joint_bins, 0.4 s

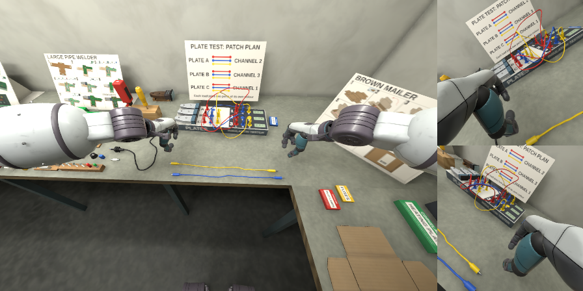R joints 127 74 -115 129 54 -49 59, 607 -272 870, -6 9 -99, 98 19 -4, 15, tips 21 33 153, 23 82 155, 8 55 93. L joints 109 67 -97 130 38 -60 73, 632 221 858, 4 -5 -100, -99 10 -4, 14, tips 24 -34 133, 26 -82 136, 9 -54 93. Torso joints 406. Base. Camera 222 3 1352, 63 3 -78, 4 -100 0

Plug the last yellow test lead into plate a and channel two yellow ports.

119 138 128 151 96 107 144 31 128 128 128 128 128 128 128 128 128 111 137 124 150 93 106 148 22 128 126 128 129 129 127 128 128 127 128 128 128 128
